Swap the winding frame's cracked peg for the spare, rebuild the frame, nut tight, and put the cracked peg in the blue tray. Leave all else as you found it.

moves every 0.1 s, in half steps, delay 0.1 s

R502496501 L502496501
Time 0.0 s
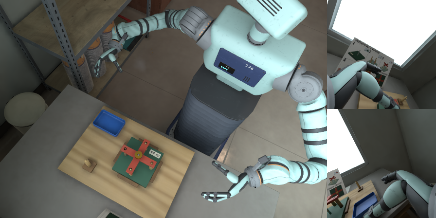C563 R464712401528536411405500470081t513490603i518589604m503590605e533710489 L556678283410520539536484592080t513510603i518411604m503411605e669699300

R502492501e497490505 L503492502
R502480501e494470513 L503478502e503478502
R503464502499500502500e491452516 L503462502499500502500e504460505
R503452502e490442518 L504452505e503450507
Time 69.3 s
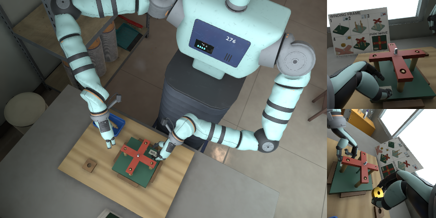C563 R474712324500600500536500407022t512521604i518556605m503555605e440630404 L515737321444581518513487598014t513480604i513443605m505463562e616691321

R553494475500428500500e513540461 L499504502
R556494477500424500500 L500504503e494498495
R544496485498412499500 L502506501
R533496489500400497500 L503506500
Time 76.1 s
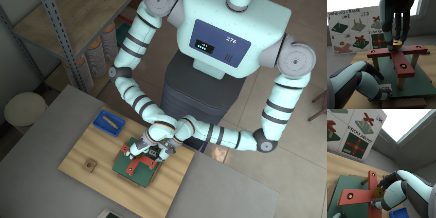C563 R499720312500600500408500461030t513517605i519559606m504558605e480686383 L515740321444581518513487598018t513482604i513439605m505463563e614691321

Rt500496500
hold
R499496502500486500500t500501500i499500500e474484499
R500496503500442500500
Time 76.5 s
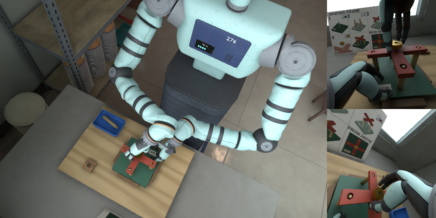C563 R500720312500600500409500459043t513511605i518567606m504566605e480686383 L515740321444581518513487598018t513482604i513440606m505463563e614691321

R502498501500402497500 L502504501
R500498503500386497500
R502496504501382498500e412418538
R502494504501380498500
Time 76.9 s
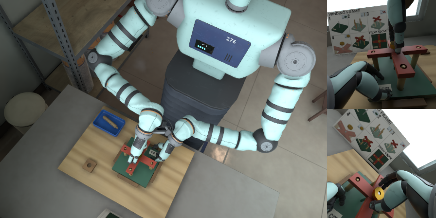C563 R500721313499600501458500409042t513512605i518567606m504566605e461673387 L515740320444581518513488598018t513482604i513440606m505463563e615691321

R502494504500384497500 Li499496500
R503496503498396496500
R502496501501406496500e479412472
R498494499500412497500
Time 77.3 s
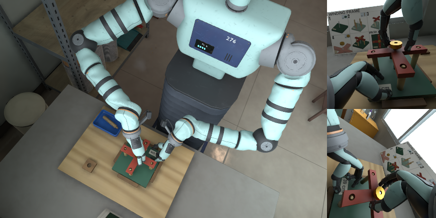C563 R500721314499600501548501412042t513512605i518567606m504566605e448651389 L515740321444581518513488598018t513482604i513439605m505463563e615691321

R495492496498418499500e505470473
R500494497501420498500e516518482
R503496500501408498500
R502496501500394497500
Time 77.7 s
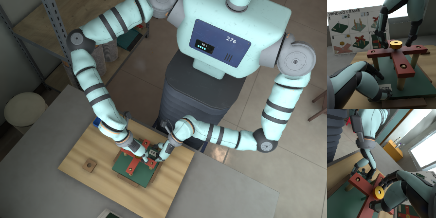C563 R499720313499600500592501460042t513512605i518567606m504566605e451651383 L515740321444581518513487598018t513482604i513439605m505463563e615691321

R503496500501386498500
R503496500501384498500
R503496500502382501500
R503498500500384503500
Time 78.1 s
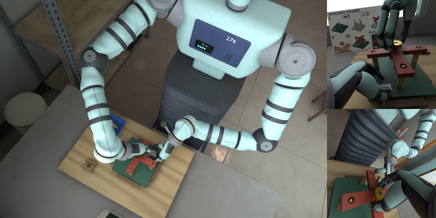C563 R499720313501600499589500546042t513512605i518567606m504566605e466654367 L515740320444581518513487598018t513482604i513440605m505463563e615691321

R503498500500384503500e588488428
R502496501502382504500
R500496500502382504500
R500496500500384503500 Li498496501
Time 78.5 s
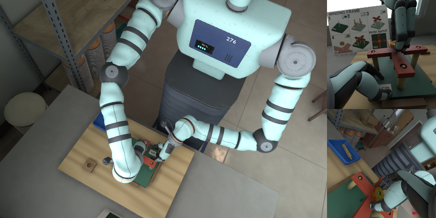C563 R499720313502600500520500598042t513512605i518567606m504566605e482653355 L515740320444581518513487598018t513482604i513440605m505463563e614691321

R500496500499384504500
R500498500499382504500t500501500i500498500m500499500
R500498500500384503500t500507500i500493500m500493500e488504508
R500498500499384502500t500512500i500488500m500488500 Li498496500
